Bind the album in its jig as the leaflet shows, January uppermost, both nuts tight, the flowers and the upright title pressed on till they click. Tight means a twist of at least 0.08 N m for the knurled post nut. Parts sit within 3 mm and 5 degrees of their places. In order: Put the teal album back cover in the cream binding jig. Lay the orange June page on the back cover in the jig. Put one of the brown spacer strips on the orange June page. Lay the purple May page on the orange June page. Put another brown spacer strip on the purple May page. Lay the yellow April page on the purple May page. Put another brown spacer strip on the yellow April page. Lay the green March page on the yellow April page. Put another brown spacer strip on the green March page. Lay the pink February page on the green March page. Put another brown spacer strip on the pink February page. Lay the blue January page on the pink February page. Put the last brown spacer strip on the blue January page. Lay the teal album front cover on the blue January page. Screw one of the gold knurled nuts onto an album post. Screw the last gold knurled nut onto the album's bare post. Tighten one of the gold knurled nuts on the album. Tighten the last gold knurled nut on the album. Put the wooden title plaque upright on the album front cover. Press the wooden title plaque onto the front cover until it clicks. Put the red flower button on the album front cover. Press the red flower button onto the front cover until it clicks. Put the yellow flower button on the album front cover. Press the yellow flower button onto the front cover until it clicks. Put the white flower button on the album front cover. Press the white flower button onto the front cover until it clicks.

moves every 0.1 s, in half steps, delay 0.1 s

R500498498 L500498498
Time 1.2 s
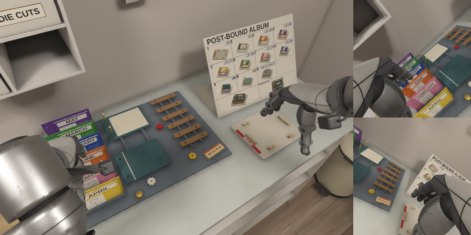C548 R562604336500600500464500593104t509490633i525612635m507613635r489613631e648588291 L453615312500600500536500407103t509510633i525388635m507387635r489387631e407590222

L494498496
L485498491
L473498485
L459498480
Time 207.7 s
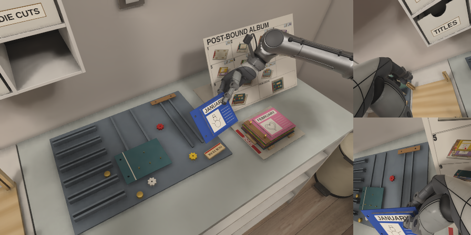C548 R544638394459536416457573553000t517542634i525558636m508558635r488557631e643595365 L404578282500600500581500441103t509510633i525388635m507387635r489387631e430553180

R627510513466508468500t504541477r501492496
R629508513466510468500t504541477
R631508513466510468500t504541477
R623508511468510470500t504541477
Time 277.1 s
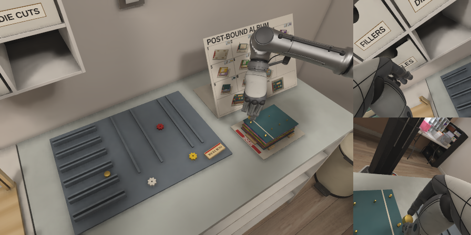C548 R567651391499600494477494403006t516534634i517565636m507547573r489545565e637592366 L419578317500600500566500425103t509510633i525388635m507387635r489387631e421553212

R504510498t502505499
R502510498t502505499
R500510498t503505499
R500508498t503505499
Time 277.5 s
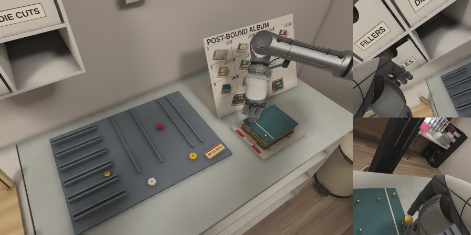C548 R568654391499600493477493403006t516534634i517565636m507547573r489545565e637593366 L419578317500600500566500425103t509510633i525388635m507387635r489387631e421553212

R500506498t503505499
R502506498t503505499
R502506498t503505499
Rt503505499
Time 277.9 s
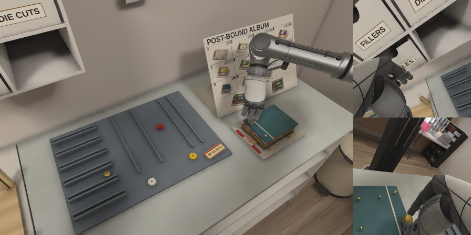C548 R567656391499600493477493403006t516534634i517565636m507547573r489545565e636594366 L419578316500600500566500425103t509510633i525388635m507387635r489387631e421553212

Rt503505499
Rt503505499
Rt503505499
Rt503505499
R500500498502508498500t503507498i500494498
R500500496508544498500t503512497i501490497m500500499r500501498e537496488
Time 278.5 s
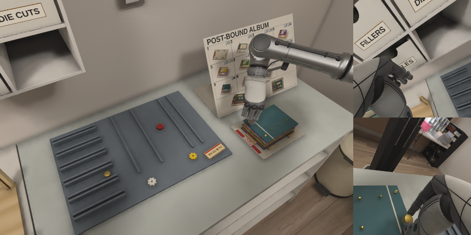C548 R567656391499600494476494403006t516534634i517565636m507547573r489545565e636594366 L419578317500600500566500425103t509510633i525388635m507387635r489387631e421553212

R500498496514582497500t504513496i502488496m500501497r500501497
R502498498510600497500t504514496i502487496m500500497
R502498498504604502500t504514496m500500497r500501498
R502500500502604504500t504513496m500501498
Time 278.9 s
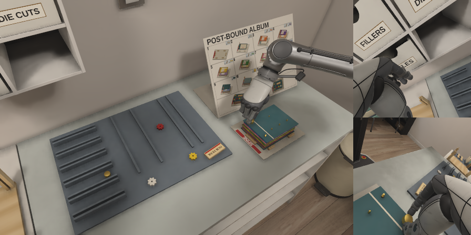C548 R567656391501600500425501434006t516534634i517565636m507548570r489546562e650593360 L419578316500600500566500425103t509510633i525388635m507387635r489387631e421553212

R502500500502604502500
R502500498502604502500e554532435
R502498498502602504500
R500498496502602504500e507592413
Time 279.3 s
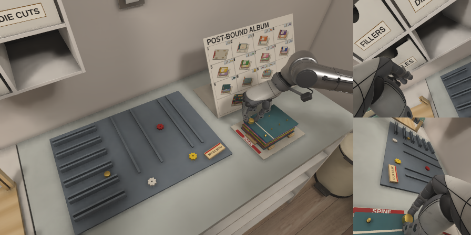C548 R568657391502600500400502505006t516535634i517565636m507549568r489547561e665596348 L419578317500600500566500425103t509510633i525388635m507387635r489387631e421553212

R500500496502604502500
R500498498502604502500
R500498498504604500500
R500500498504604498500
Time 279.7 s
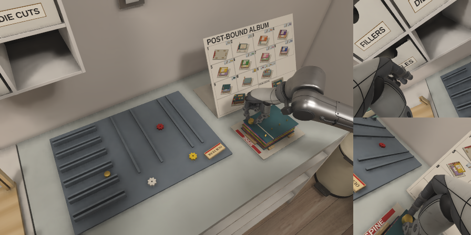C548 R568656391499600499432500574006t516534634i517565636m507549568r489547561e662617329 L419578317500600500566500425103t509510633i525388635m507387635r489387631e421553212

R500498498502604498500
R500498498502604498500
R498500496502598498500t502510497i501491497r500500499
R498498496502564498500t501503499i501497499
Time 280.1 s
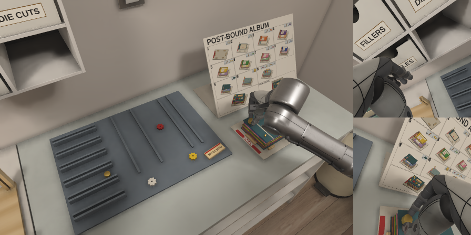C548 R568656391499600500503500600006t516534634i517565636m507549568r489547561e639636318 L419578316500600500566500425103t509510633i525388635m507387635r489387631e421553212

R498498496500526498500t500499500i500501500r500500501
R500500498500510498500r500500501
R502500500500498498500t500499500
R502502500500458498500t500499500i500500499
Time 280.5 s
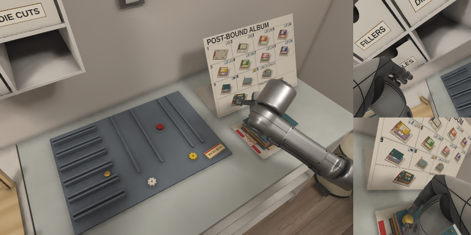C548 R568656391499600501524500597009t516533634i517567636m507549568r489547561e627640316 L419578316500600500566500425103t509510633i525388635m507387635r489387631e421553212

R502506500500414498500t499497500i499502500e605462518
R502504498500396500500t499495500i499507500m500499503r500499503
R502500498500394502500t499495500i499505500m500499504r500499505
R502498500500396502500t500498500i500503500m500499507r500499506
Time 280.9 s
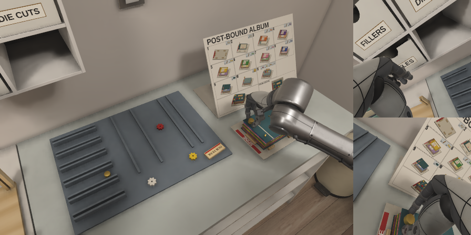C548 R567658391501600500463500593015t515529634i516571636m507548570r489546563e645633319 L419578316500600500566500425103t509510633i525388635m507387635r489387631e421553212

R502498500498396502500t500501500m500500505r500499505
R500496498498396504500m500501504r500498504
R502496498498396504500m500500502r500499503
R504496498498396502500m499500502r500499502e513382597
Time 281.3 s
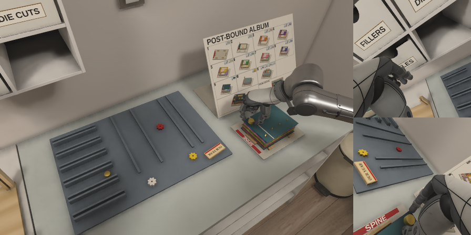C548 R567658391502600501408501539016t515529634i516574636m507548576r489544570e664611334 L419578317500600500566500425103t509510633i525388635m507387635r489387631e421553212

R504496500496398502500i500498499m499500502
R500496500496398502500m500500502e450452573
R500496500498396502500i500499500m500500502
R500496498498394500500
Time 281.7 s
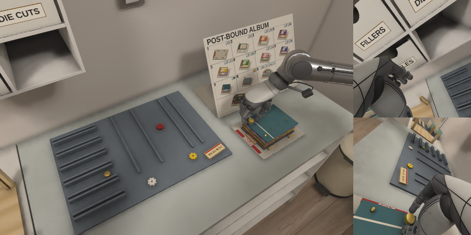C548 R568658391501600502407501464014t515530634i516572635m507548578r489543571e662592353 L419578317500600500566500425103t509510633i525388635m507387635r489387631e421553212

R500496498498396500500m500500502
R498494498498394498500t501503501i500496500
R498494496498402498500i500495500
R498496498498440498500t501504500i500495500
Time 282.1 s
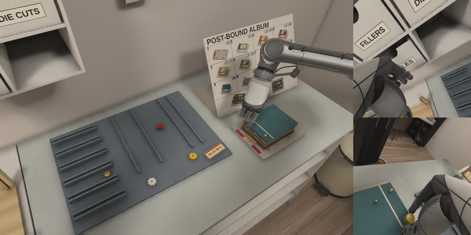C548 R568658391499600501460501408012t515531634i517570636m507547580r489543571e645591363 L419578317500600500566500425103t509510633i525388635m507387635r489387631e421553212

R500496498t501506500i500494500
R502496496500496498500t500504499i500497499m500500499
Rt501508498i501493498m500500498r500500498
Rt501511497i502491497m500500496r500500497
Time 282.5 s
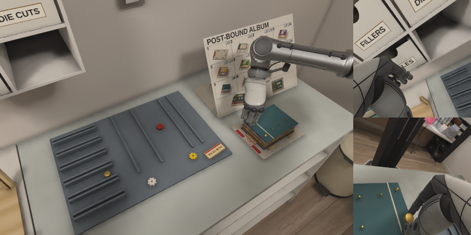C548 R567657391499600501477500403007t516534635i517566636m507548580r489543571e639591366 L419578316500600500566500425103t509510633i525388635m507387635r489387631e421553212

R500498498500520500500t501511497i502490497r500500497
R500498498500560500500t501513496i502488496m500500497r500500497
R502498500500590500500t501513496i501487496m500500497r500500497
R502496500500602502500t501513496i501488496m500500497r500500497
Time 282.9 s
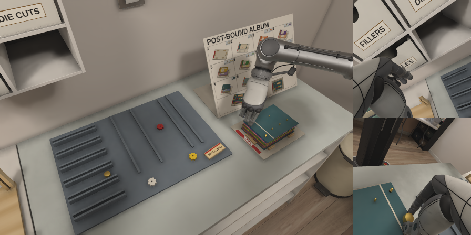C548 R567658391501600500449501414005t516535634i517565635m507548576r489543567e643591364 L418578317500600500566500424103t509510633i525388635m507387635r489387631e421553212

R502496500502604502500t501513496m500500497r500501497
R502498500502604502500t501513496m500500497r500501497
R502498498502604502500t501513496m500500497r500501497
R500498496502604504500t501513496m500500497e553534437
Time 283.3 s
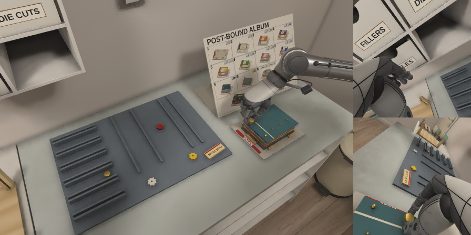C548 R568658391502600500403502475005t516535634i517565635m507548572r489544563e660591355 L419578317500600500566500425103t509510633i525388635m507387635r489387631e421553212

R500496496502602504500t501513496m500500497r500501498e530574422
R500496496502602502500t501514496m500501497
R498498498504602502500t501514496r500502499
R498496498504604502500t501514496e437628413
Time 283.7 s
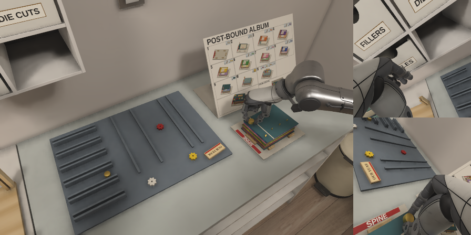C548 R568658391500600499413501549006t516535634i517565635m507549568r489545561e667604339 L419578317500600500566500425103t509510633i525388635m507387635r489387631e421553212

R500496498502604500500t501514496
R500496498502604498500t501514496
R498496498504604498500t501514496
R500496496502604498500t501514496
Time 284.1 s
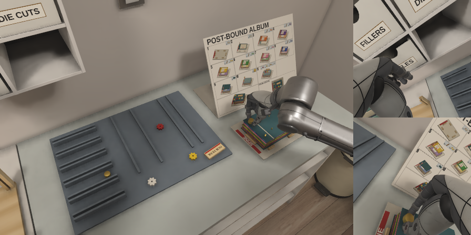C548 R568658391499600499473500596006t516535634i517565635m507549568r489547560e651628323 L419578317500600500566500425103t509510633i525388635m507387635r489387631e421553212

R500496496502586498500t501508498i501494498
R498498496502548496500t500501500i500499500
R498498498500518496500t500499500i500501500
R500496500500506498500
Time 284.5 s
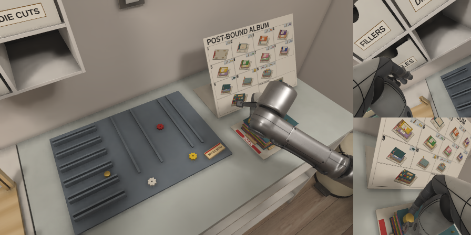C548 R568658391499600501523500597007t516534635i517566636m507549568r489547560e631638317 L418578317500600500566500424103t509510633i525388635m507387635r489387631e421553212

R502496500500484498500t500499500e521490511
R500498500500438498500t500499500i500501500
R502500500500404500500t499496500i499504500
R504498498500396502500t499495499i499505500m500498504r500498505e624430535
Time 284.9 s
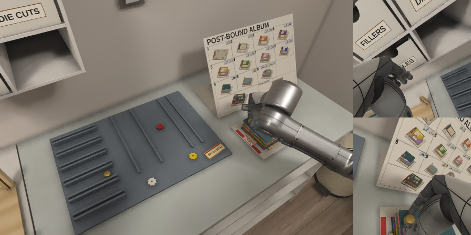C548 R567658391501600500494500600010t515532635i517567635m507549568r489547560e636636319 L418578316500600500566500425103t509510633i525388635m507387635r489387631e421553212

R504498498500396502500m500499504
R502498498500396502500t500499500i500502500m500499508r500499506
R500496498498394502500m500500505r500499506
R500496498498396502500t500501500m500500502r500499505
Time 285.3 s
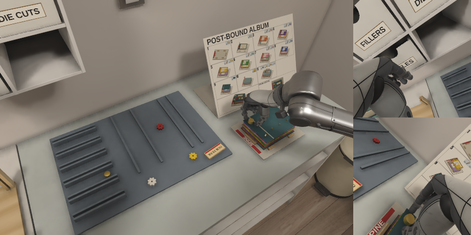C548 R567658391502600501425501566016t515528634i516573635m507547574r489545567e661618329 L419578316500600500566500425103t509510633i525388635m507387635r489387631e421553212

R502496500498396504500t500501500m499500502r500499503e525372595
R504498500496398502500i500498500
R504498500496398500500m500500502e462430578
R502496500498396502500m500500502
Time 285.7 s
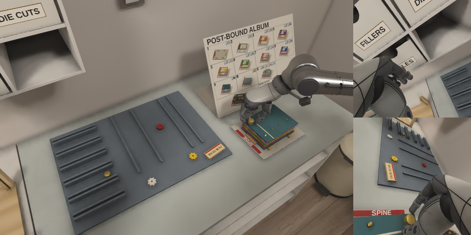C548 R568658391502600501400502494014t515530634i516573636m507547577r489544571e667592349 L419578316500600500566500425103t509510633i525388635m507387635r489387631e421553212

R500496498498396502500m500500502
R498496498496396500500t500499500m500500502
R498496498496394500500t500502500i500496500m500500502
R500496496498394500500t501504500i501494500
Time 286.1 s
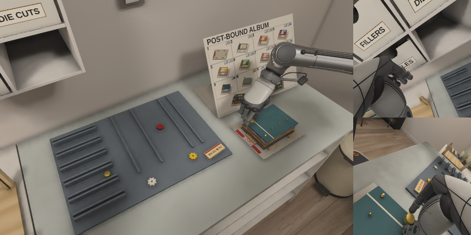C548 R568658391500600501433501426014t515530634i516572636m507547579r489544571e653588361 L419578317500600500566500425103t509510633i525388635m507387635r489387631e421553212

R500494496500414498500i501494500
R498496496500456498500t501504500i501494500
Rt501504500i500498499
R502498498t500503499i500496498
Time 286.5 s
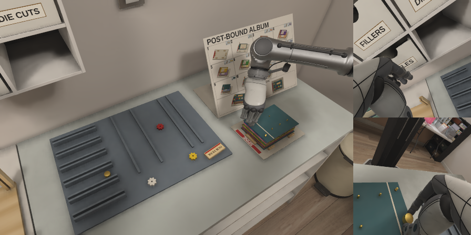C548 R567657391499600501476501403007t516533634i517566636m507547580r489544571e640589367 L418578317500600500566500425103t509510633i525388635m507387635r489387631e421553212

Rt501508497i501492497m500500498r500500498
Rt501512496i502487496m500500496r500500497
R500498498500526498500t501512496r500500497
R500496498500568500500t501511497m500500497r500500497
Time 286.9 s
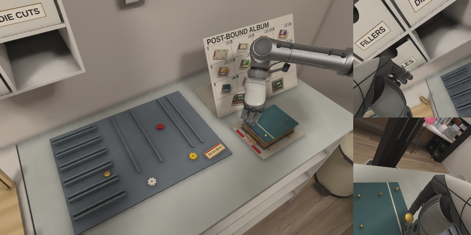C548 R567658391500600501474500403005t516534634i517565635m507547577r489544568e639589367 L419578317500600500566500425103t509510633i525388635m507387635r489387631e421553212

R502496498500596502500t501511497m500500497r500500497
R504496498500602502500t501512497m500500497r500500497
R504498498500604502500t501512497m500500497r500501497
R502498500502604502500t501512497m500500497r500501497
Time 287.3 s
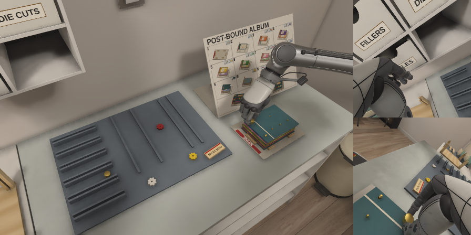C548 R567658391501600500418501443005t516534634i517564635m507547574r489544565e653589361 L419578317500600500566500425103t509510633i525388635m507387635r489387631e421553212

R502498500502604502500t501512497m500500497r500501497
R500498498502602504500t501512497m500500497e551532439
R500496494502602504500t501512496m500500497r500501498
R500496494502604502500t501512496m500501498e501616412
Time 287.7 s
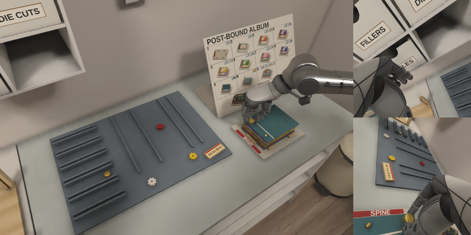C548 R568658391501600499401501517005t516534634i517564635m507547570r489545561e667590350 L419578317500600500566500425103t509510633i525388635m507387635r489387631e421553212

R500496498504604502500t501512496r499502499
R500498498504604502500t501512497m500501499
R500496496504604500500t501512497
R500496496502604498500t501512497
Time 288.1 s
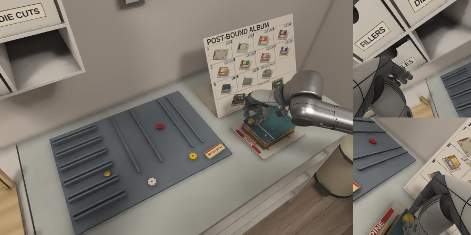C548 R568658391499600499442500581006t516534634i517564635m507548568r489547560e663615331 L419578317500600500566500425103t509510633i525388635m507387635r489387631e421553212

R498496496502604498500t501512497
R498496496502602498500t501512497i501490497
R498496496502578498500t500506499i500495499
R498496496502538496500t500499500i501500500
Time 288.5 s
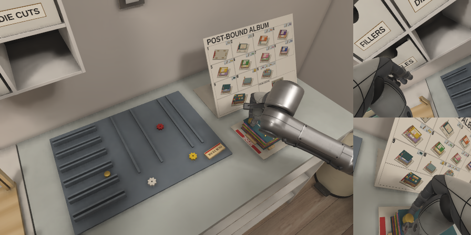C548 R568658391498600500513500599006t516534634i517565635m507549568r488547560e639634321 L419578317500600500566500424103t509510633i525388635m507387635r489387631e421553212

R500498498500514496500i501500500
R500498498500506498500i500500499
R500498498500476500500t500499499
R500498500500430500500t500498500i500501500e589460519
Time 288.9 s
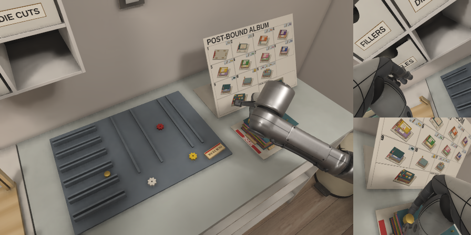C548 R568657391500600500522500598009t516533634i517567635m507549568r488547560e631637320 L419578316500600500566500425103t509510633i525388635m507387635r489387631e421553212

R502498500500400500500t499496500i500503500
R504498498500394500500
R504496498500396502500t500499500i500503500m500499505r500498504
R502498498498396502500i499502500r500498505
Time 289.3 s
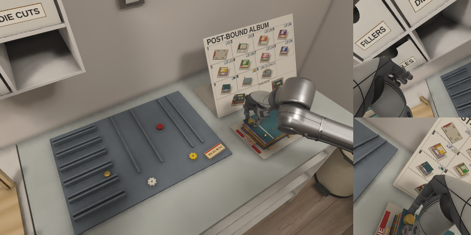C548 R567658391502600501452500588014t515529634i517569635m507548568r488547560e653625326 L419578316500600500566500425103t509510633i525388635m507387635r489387631e421553212

R500498498498396504500i499502500m500500502r500499505
R500498498498396504500m500500502r501499504
R502496500498396502500m500500502
R506496502498396502500e481390589
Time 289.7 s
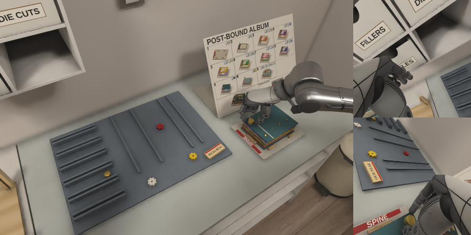C548 R567658391502600501404501528013t515530634i516572635m507547573r489545567e668600342 L419578316500600500566500425103t509510633i525388635m507387635r489387631e421553212

R506496502498398502500t500499500m500500502
R500496498496398502500m500500502
R498496498496396500500m500500502
R498494496498394500500t500498501m499500505r500499504
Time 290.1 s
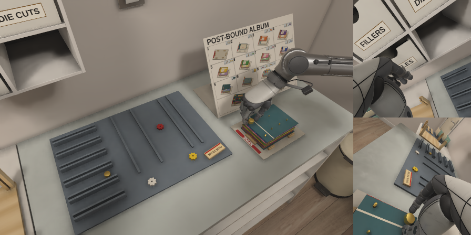C548 R568658391500600502412501453014t515530634i516572635m507547575r489544567e661584358 L419578317500600500566500425103t509510633i525388635m507387635r489387631e421553212

R500496496498394500500t500502500i500497500m499500505
R500496496498396498500t501504500i500496500
R500494498498424496500t501505500i500496500
R500496498498464496500i500495500
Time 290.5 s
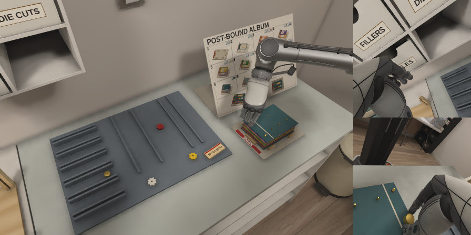C548 R567658391499600501468500405010t515532634i516569635m507547580r489543571e643587366 L419578317500600500566500425103t509510633i525388635m507387635r489387631e421553212

Rt500504500i500495500
Rt500501500i500499500
Rt501505498i501496498m500500499r500500499
R500498498500528500500t501510497i502491497m500500496r500500497
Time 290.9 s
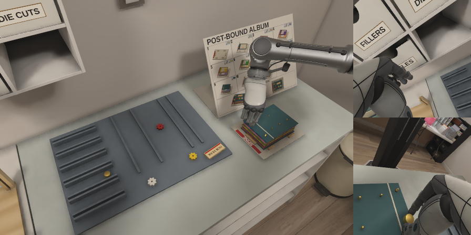C548 R568657391500600500477500403008t516533635i517566636m506547580r489543571e639587368 L419578316500600500566500425103t509510633i525388635m507387635r489387631e421553212

R500498498502570500500t501513496i502489496
R502496498502594502500t501512497i501490497m500500497r500500497
R502496500500602502500t501512497m500500497r500500497
R502496500500604502500t501513496m500500497r500500497
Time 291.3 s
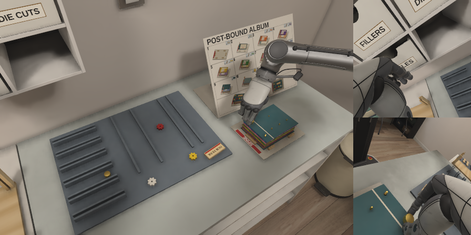C548 R567658391501600501431501428006t516534634i517565635m507547576r490543567e649586364 L419578317500600500566500424103t509510633i525388635m507387635r489387631e421553212

R502498500502604502500t501512497m500500497r500500497
R502498500502602502500t501512497i502489497m500500497r500501497
R500496498502600504500t501511497m500500497r500501497
R498498494502598504500t501511497m500500497e536572430
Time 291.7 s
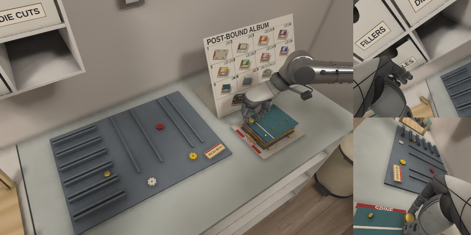C548 R568658391502600499400502497005t516535634i517565635m507548572r489544563e664584355 L419578316500600500566500425103t509510633i525388635m507387635r489387631e421553212

R498498494504600504500t501512496m500500497r500501498
R500496498504604502500
R500496498504606502500t501512496m500501498r499501499
R500496498504606500500
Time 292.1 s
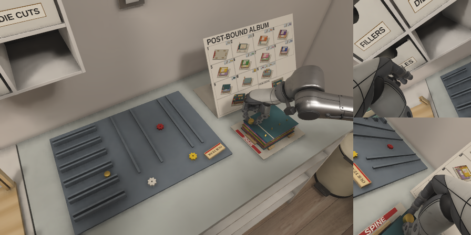C548 R568658391500600499425501567006t516534634i518565635m507548569r489545561e668604339 L419578317500600500566500425103t509510633i525388635m507387635r489387631e421553212

R500496498502604500500
R500496498502604498500
R500496498502604498500
R500496496502582498500t501506498i501495498
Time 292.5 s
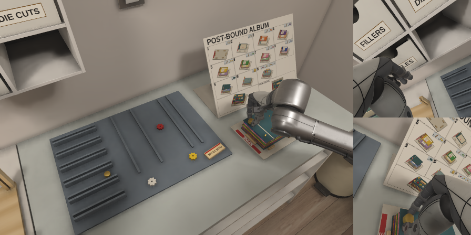C548 R568658391499600499494500600006t516534634i518565635m507549568r489546561e649628325 L419578317500600500566500425103t509510633i525388635m507387635r489387631e421553212

R498496496502542496500t500501500i500501500
R500496498502516496500t500499500
R502496498500508498500
R502498500500480500500t500499500i499500500
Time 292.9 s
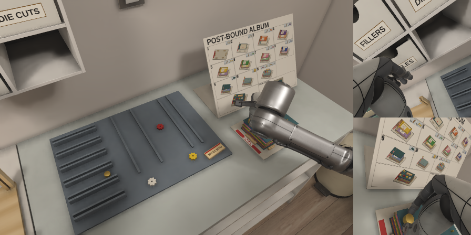C548 R568657391500600500524500597009t516533634i518567636m507549568r489546561e635635323 L419578317500600500566500424103t509510633i525388635m507387635r489387631e421553212

R500500500500432500500t500499500i500501500e581462518
R502498500500402498500t499496500i500504500
R504498498500394500500i500503500
R502498498500396502500t500498500i500503500m500500502r500499502e607400546
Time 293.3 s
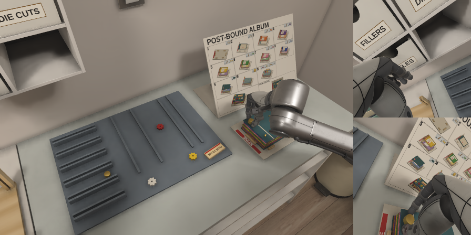C548 R568658391502600500473500596013t515530634i517569636m507549568r489546561e648628326 L419578316500600500566500425103t509510633i525388635m507387635r489387631e421553212

R500496498500396504500i499502500m500499505r500499504
R500498498498394504500m500498503
R500498498496394502500m500500502
R502498500496398502500m500500501e505364594
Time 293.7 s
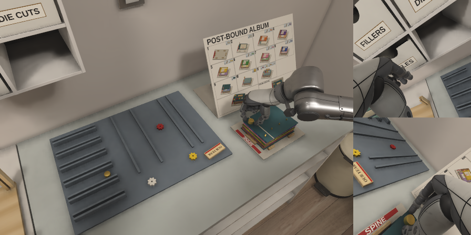C548 R567658391502600501412501548014t515529634i516572635m507547571r489545564e667603339 L419578316500600500566500425103t509510633i525388635m507387635r489387631e421553212

R506498502498400502500
R506496502498402502500e456438567
R502496500498400502500
R498496496496396502500
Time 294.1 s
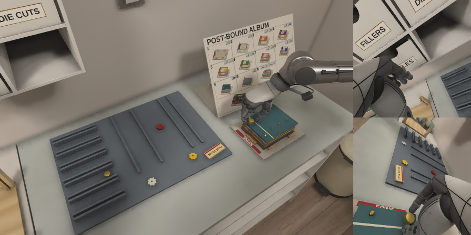C548 R568658391501600502403502475013t515530634i516572636m507547572r489545565e665581356 L419578317500600500566500425103t509510633i525388635m507387635r489387631e421553212

R498496496496396500500
R498496498498396498500t500501501i500497500m500500508r501499507
R498496498498396498500t500504501i500495500
R498494498498414498500t501504500i500494500
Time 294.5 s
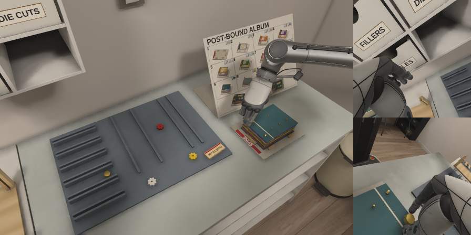C548 R568658391499600501449501414012t515530634i516571636m507547577r489544569e649584365 L419578317500600500566500425103t509510633i525388635m507387635r489387631e421553212

R500496496500456498500t501506500i500494500
R502498496500488498500t500504499i500497499
Rt501508498i501494498m500500498r500500498
R500498498t501512496i502490496m500500496r500500497
